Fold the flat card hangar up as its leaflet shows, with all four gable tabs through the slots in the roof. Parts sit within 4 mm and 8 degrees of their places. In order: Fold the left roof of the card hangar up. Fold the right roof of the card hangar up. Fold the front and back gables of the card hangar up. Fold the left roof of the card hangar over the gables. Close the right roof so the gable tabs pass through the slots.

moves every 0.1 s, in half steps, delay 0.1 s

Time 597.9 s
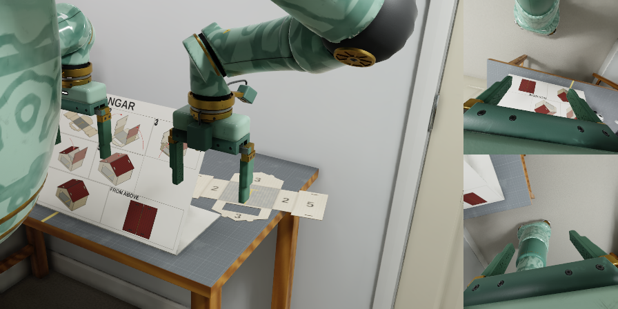C524 R498594426501600500589499454110e535514369 L435594464500600501411499546110e384550413

hold
L502498499500502500500
L513494501501508497500
L530484505504518494500
L550474505506530489500e504490526
L566466503507542486500e503486540
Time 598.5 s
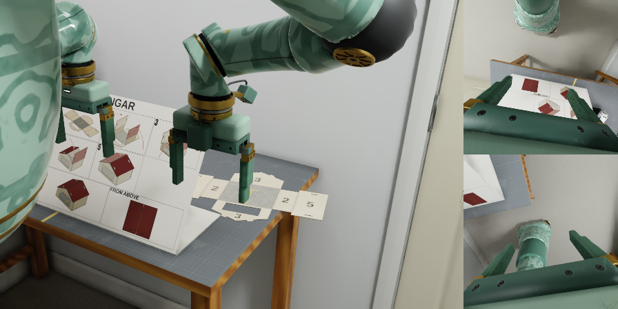C524 R498594426501600500589499454110e535514370 L438592464502600502414500551110e385549414

L580460500509554485500e507482549
L588454494511564485500e510476556
L592452486513574484500e511468563
L589454479514582486500e509462570
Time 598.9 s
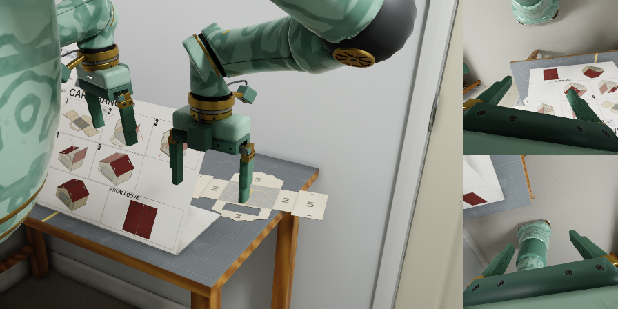C524 R498594426501600500589499454110e535514370 L454584464513599505439504579110e387545424

L577460472513588490500e509454574
L561470470513592495500e508446577
L542482472514592498500e503438576
L520494481515590505500e500430578
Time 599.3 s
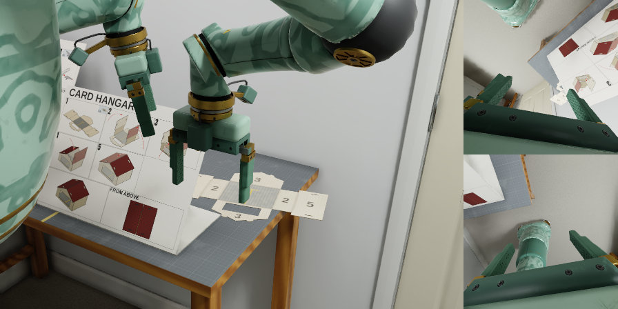C524 R498594426501600500589499454110e535514370 L470576458522598504497497600110e390536438

L495506493513586510500e496424575
L472514511508582514500e493418572
L455518532507572517500e488414565
L440516553507562517500e486410560
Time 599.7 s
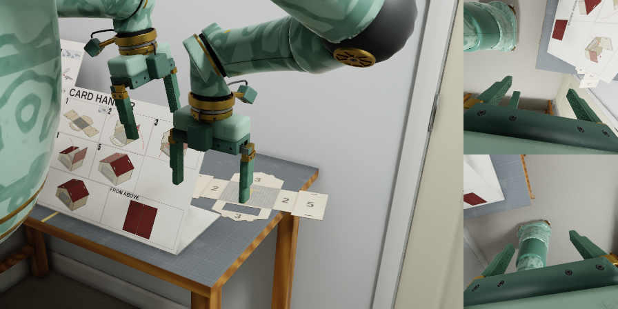C524 R498594426501600500589499454110e535514369 L471577457516599501557490582110e390521454

L426512572505554517500e481408553
R499498498 L417504586505544517500e477410544
L410494598504536516500e477410538
L410486602505528513500e474416530
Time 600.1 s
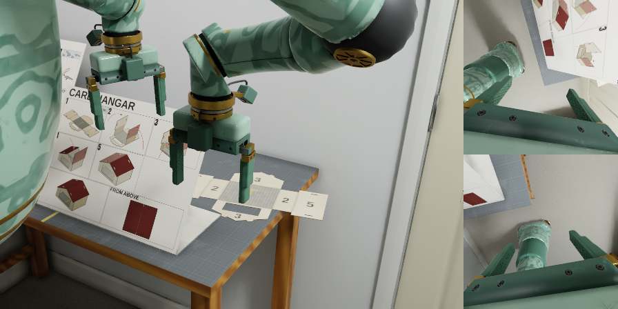C524 R498594426501600500589499454110e535514369 L457580471504600501585496552110e386502465

L412478601506522510500e471422523
L419472596505516507500e475432517
L423468590507512506500e477436512
L432468578508508503500e475448508
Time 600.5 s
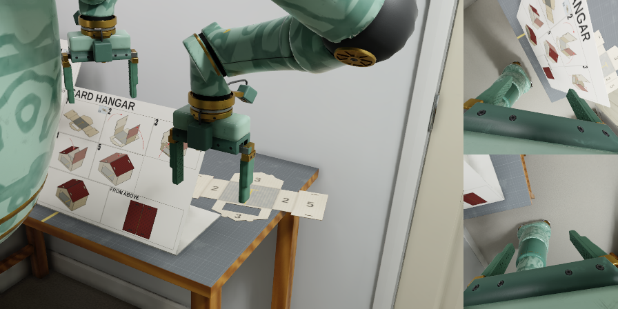C524 R498594426501600500589499454110e535514369 L439576493498600505593500537110e380486470

L442468565507506501500e481454506
L452474552505504502500e486466503
L468480537505502502500e493476503
L482488520503502501500e497488499
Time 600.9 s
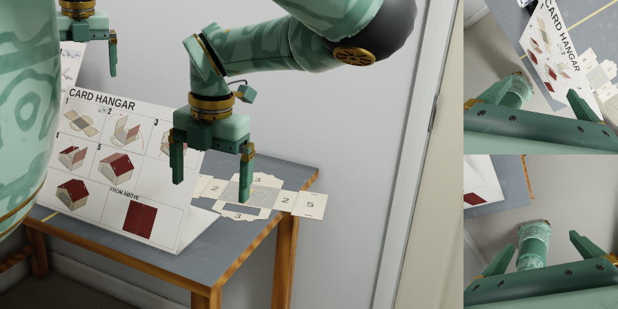C524 R498594426501600500589499454110e535514369 L427570507497599510595500532110e376476472

hold
hold
L499500498
hold
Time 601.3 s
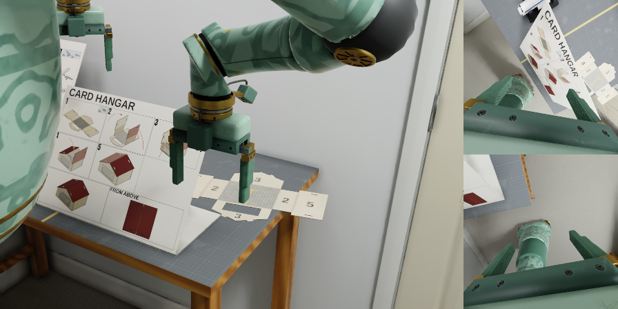C524 R498594426501600500589499454110e535514369 L424569510496599511595500531110e375474472

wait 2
R498500501
R492500501502502504500
R480500504501506508500
R468498507503510514500e497502503
R453496511504512520500e496502506
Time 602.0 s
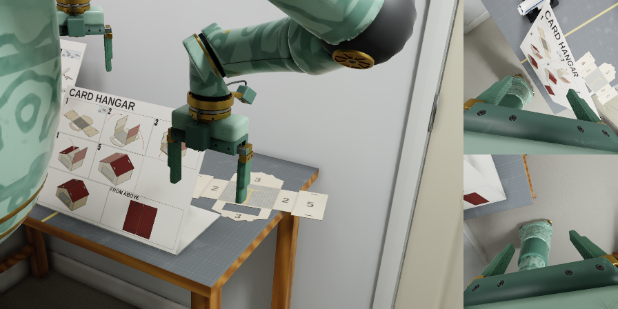C524 R496594426498600500588502453110e534515369 L424569510496599511595500531110e375474472

R438494517504518526500e494504507
R424490520505524533500e490510506
R415484524503528540500e491510504
R402474530502534547500e489512505
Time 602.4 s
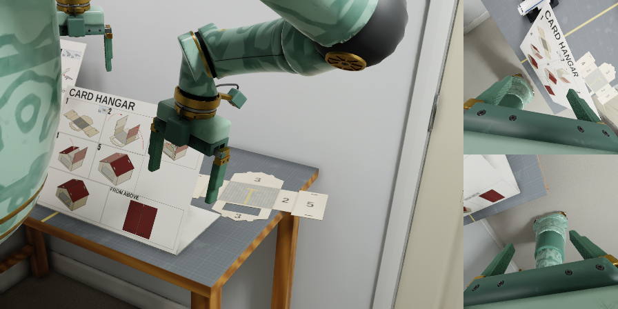C524 R484593430481598505579519442110e533516371 L424569510496599511595500531110e375474472

R396464536501540554500e487514505
R390452543498546559500e485514506
R391438549494552565500e483516507
R394422557488558572500e482518508
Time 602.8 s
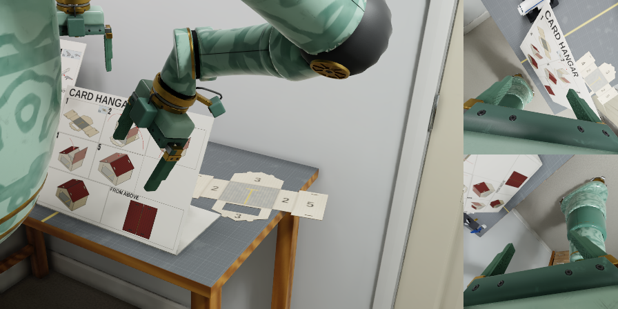C524 R463586438449585516548543424110e530518373 L424569510496599511595500531110e375474472

R404410566482562577500e481520506
R419400577476568583500e477520507
R440396585471572588500e477520507
R464396591465574592500e474522506
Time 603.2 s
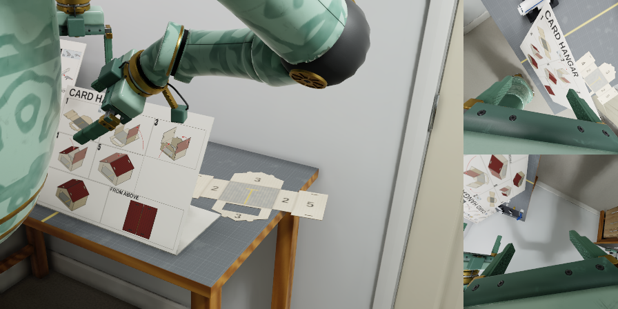C524 R443569452424553538485542411110e526522375 L424569510496599511595500531110e375474472

R489402595459574595500e472524505
R518416596454576599500e471526503
R540438592449576601500e469526504
R561464585447578602500e467526505
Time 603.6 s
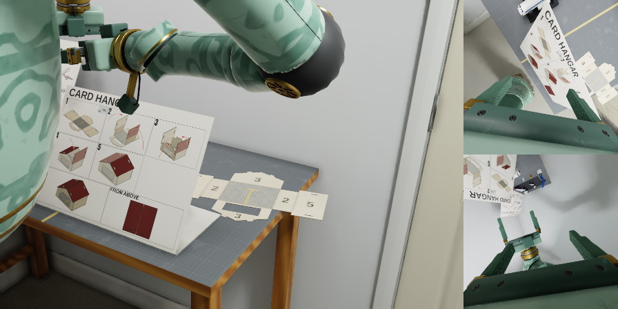C524 R439549472430516570428486432110e521525377 L424569510496599511595500531110e375474472

R575492573444580601500e465526504
R583524554442580600500e465524504
R584554535440580596500e465522504
R576576512442578591500e465522504
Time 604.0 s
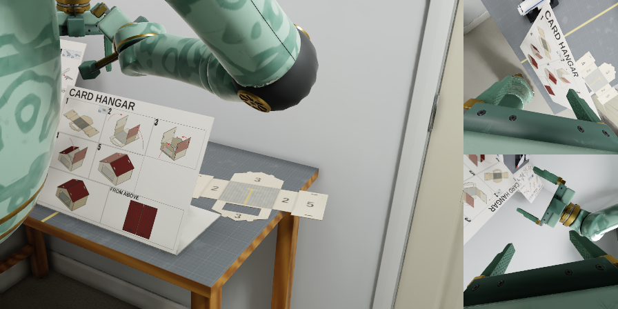C524 R454546487470511595443418492110e514530379 L424569510496599511595500531110e375474472

R562592487441578583500e465520504
R544600465440576575500e464518506
R525602446441572566500e464516506
R507594432442566559500e464514508
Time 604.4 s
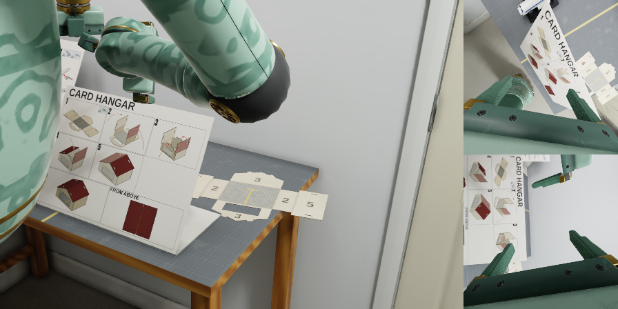C524 R467564486507544590511410543110e507534380 L424569510496599511595500531110e375474472

R488582423443560550500e463510511
R471566419445552540500e462508513
R458548420447546535500e463506515
R451534423451538529500e463504515
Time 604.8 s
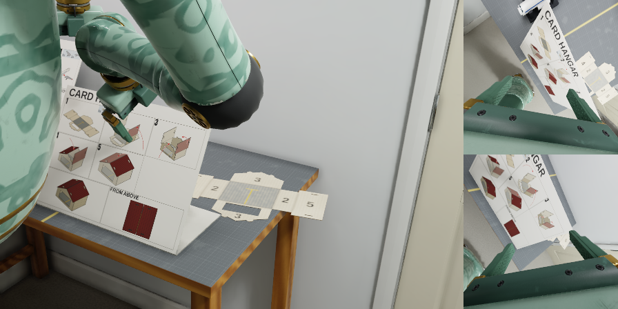C524 R466581471517578560562444555110e500536381 L424569510496599511595500531110e375474472

R447520429455528523500e466500516
R447510435458522519500e467498516
R449500443462518518500e467498516
R452494451467512514500e471496514
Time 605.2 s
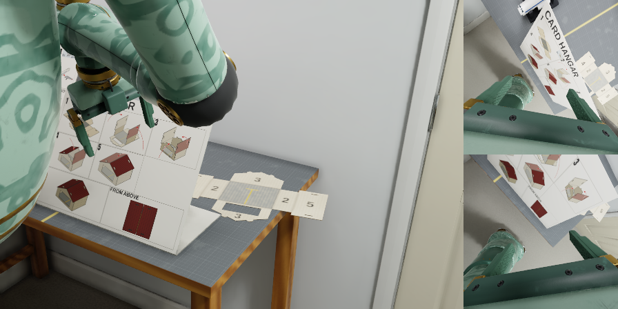C524 R455586457511595529582475551110e494537384 L424569510496599511595500531110e375474472

R456490457472508511500e476496514
R463488463477506507500e479496511
R468486470481504506500e480496510
R476488478485502506500
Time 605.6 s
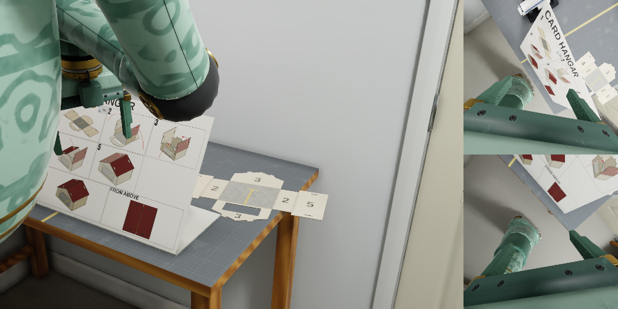C524 R446584448503600509587493548110e489536387 L424569510496599511595500531110e375474472

R481492484489502505500
R489494489493500503500
R495496493
hold
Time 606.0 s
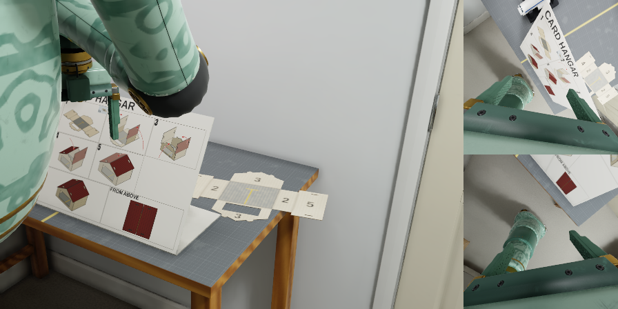C524 R442583444500600500588500548110e486536388 L424569510496599511595500531110e375474472

hold
hold
B501499500
B502495502
B504490503
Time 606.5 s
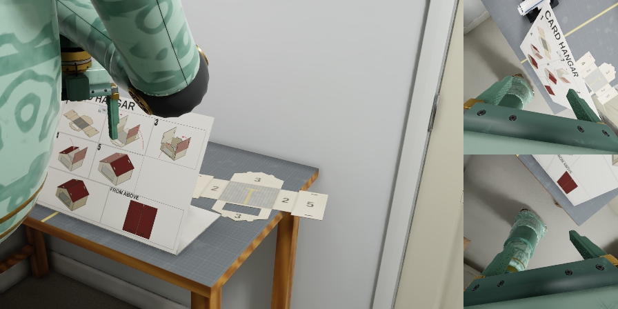C524 R441582444500600500588500548110e486536388 L424569510496599511595500531110e376474472

B507486505
B510480507
B513475509
B515470510
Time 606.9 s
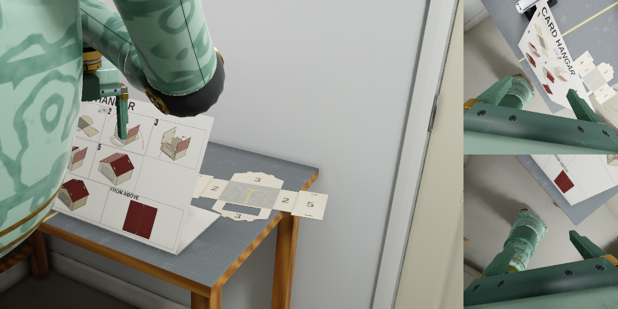C524 R447582444500600500587500549110e492536389 L429569510496599511594500533110e380474471

B517466511
B520462513
B522458515
B523454516
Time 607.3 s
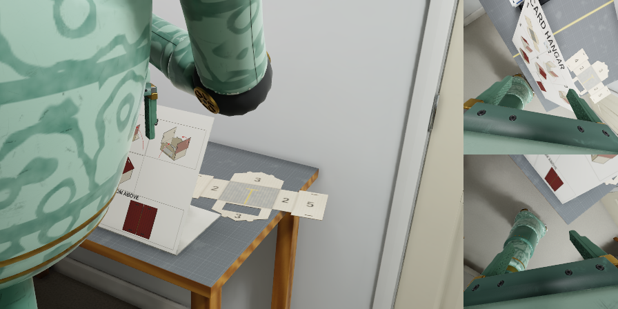C524 R459582445500600500585500552110e507536391 L439569510496599511593500536110e392474470

B525451516
B527448517
B528446518
B529444519
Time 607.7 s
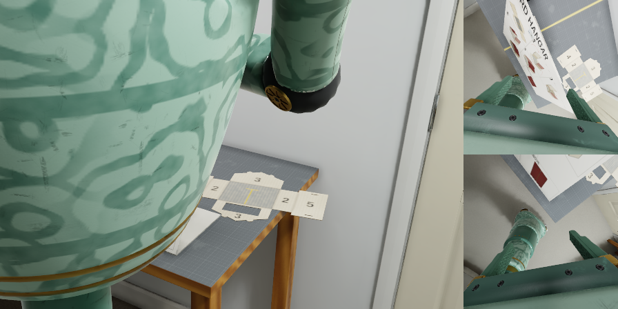C524 R478582447500600500583500556110e528536396 L455569511495599511592500540110e410474469

B529443520
B530441520
B531440520
B530442520
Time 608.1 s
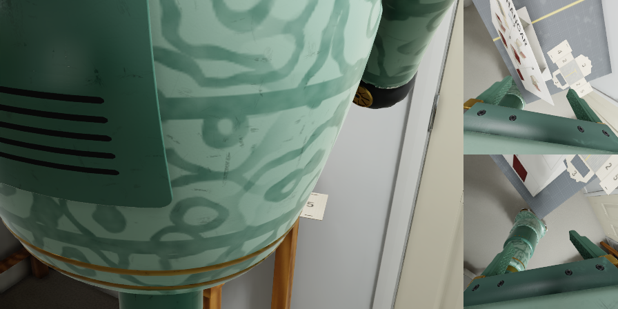C524 R500582451500600500580500561110e553536402 L474569513495599510589500545110e431474468

B530442520
B529443520
B529444519
B528445518
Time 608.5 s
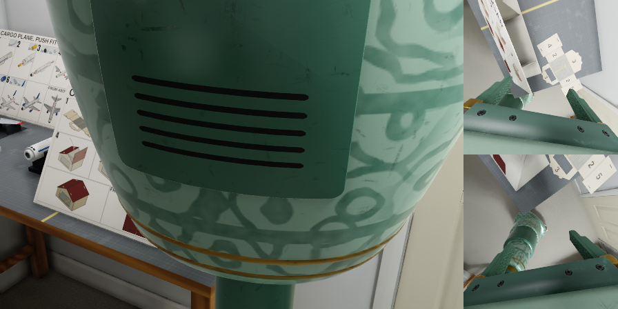C524 R523582456500600500576500565110e578536411 L492569517494599510586500551110e452474469

B526448518
B525450517
B524454516
B522457515
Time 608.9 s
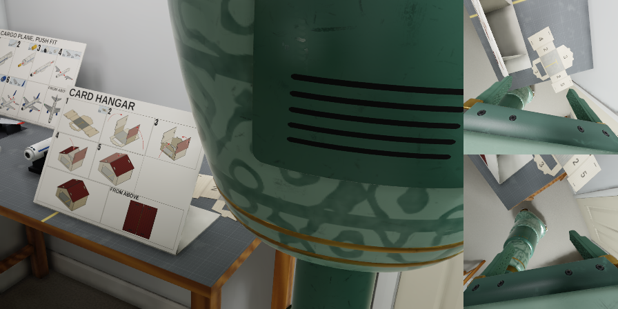C524 R543582462500600500572500569110e600536419 L509569521493599510583500555110e472474471

B520461513
B518465512
B516469510
B513474509
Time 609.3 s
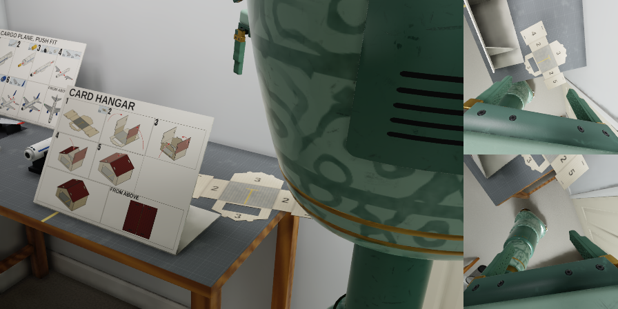C524 R558582467500600500569500572110e617536427 L522569525493599509581500558110e486474474

B511479507
B508484505
B505489504
L498498498 B503494502
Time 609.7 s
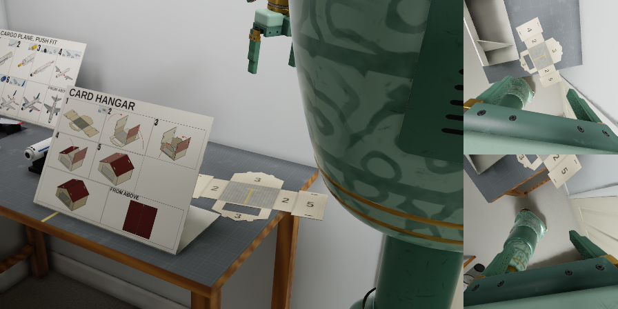C524 R566582470500600500568500573110e626536431 L529569527493599509580500560110e494474475

hold
hold
hold
B501500501
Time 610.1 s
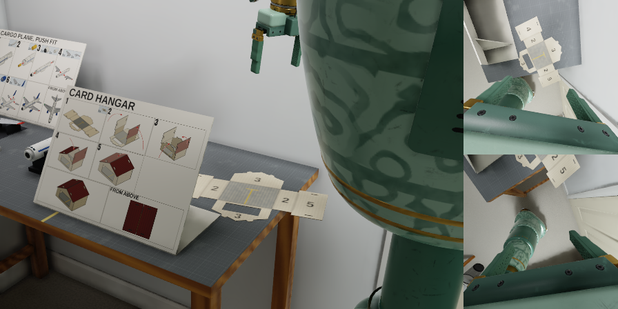C524 R567582471500600500568500574110e627536432 L529568527493599509580500560110e495474475

B503499502
B505498504
B507497507
B510496510
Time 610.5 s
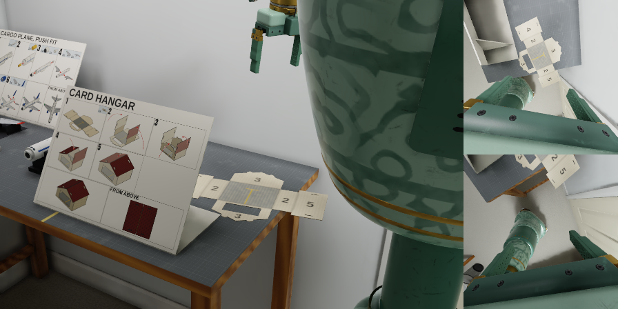C524 R567582471500600500567500574110e628536433 L529568528493599509579500561110e495474476

B513496512
B515495513
B517494515
B519493518
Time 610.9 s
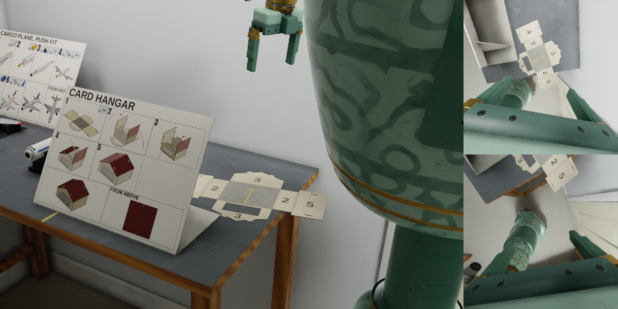C524 R566582476500600500565500576110e628536440 L527568531493599509577500563110e495474478

B522492520
B524492521
B525492522
B526491524
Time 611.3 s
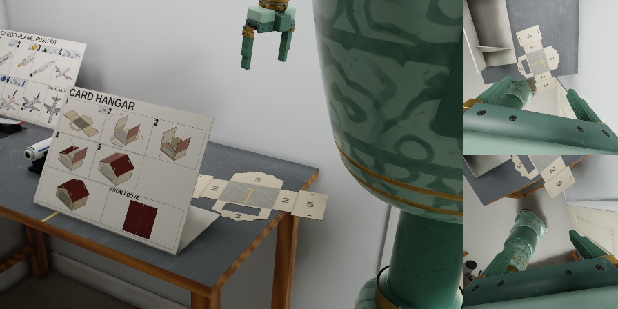C524 R566582484500600500560500580110e630536451 L523568537492599509574500568110e494474482

B527490525
B528490525
B529490526
B529490527
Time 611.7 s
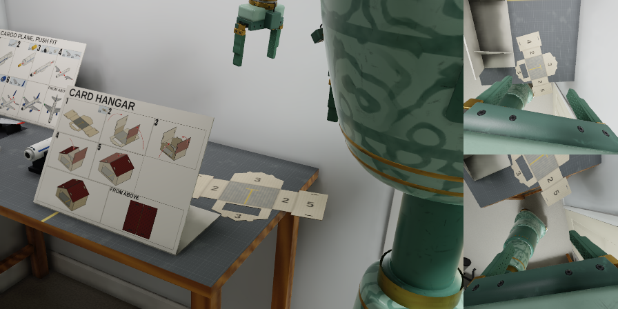C524 R564582494500600500555500584110e630536466 L518568544492599508569500573110e493474487

B530490527
B530490527
B529490526
B529490526
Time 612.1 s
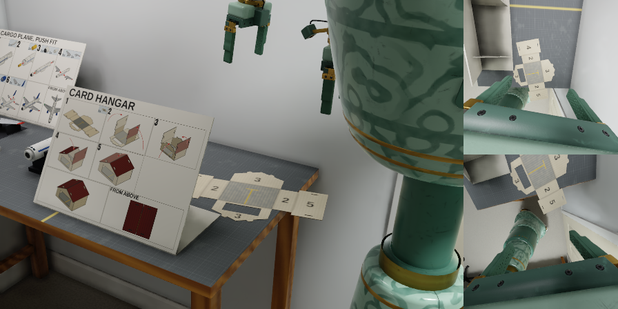C524 R561582505500600500548500588110e629536482 L511569551491599507563500578110e491474493

B528490525
B527491524
B525491523
B524491522
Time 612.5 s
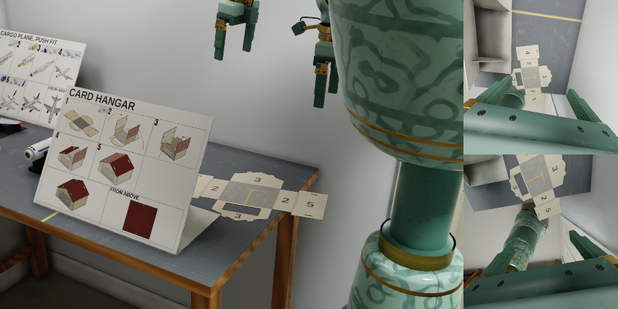C524 R558582515500600500541500591110e627536498 L505569558490599507557500582110e488474498

B522492521
B521493519
B519494517
B517494515
